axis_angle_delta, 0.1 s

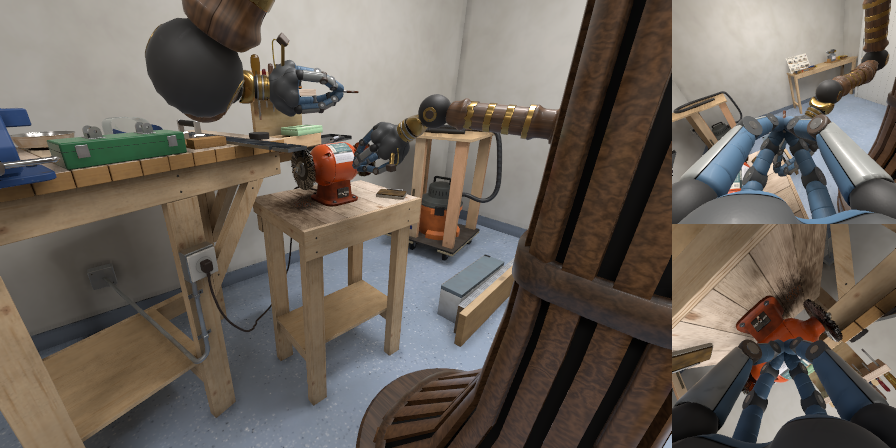R 559 -123 916, 81 14 -58, 57 6 82, 2, tips 0 -11 180, 11 0 180, 0 11 180, -11 0 181. L 547 -18 1129, -40 -92 -5, -78 31 55, 0, tips 0 10 179, 9 0 179, 0 -9 179, -10 0 179. Base. Camera -150 569 1123, 71 -59 -39, -64 -77 -1

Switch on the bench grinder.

right position: 1.9 -1.4 -5.1; rotation: 0.90 0.22 -0.37 24.3; gripper: 0.0; thumb: 0.0 0.6 -0.3; index: -0.8 0.0 -0.4; middle: 0.0 -0.8 -0.4; ring: 0.8 0.0 -0.5
left position: 0.0 0.0 0.0; rotation: -0.90 0.36 -0.22 0.1; thumb: 0.0 -1.4 -0.9; index: -2.1 0.0 -1.4; middle: 0.1 2.2 -1.4; ring: 1.9 0.0 -1.2
base: 0.0 0.0 0.0
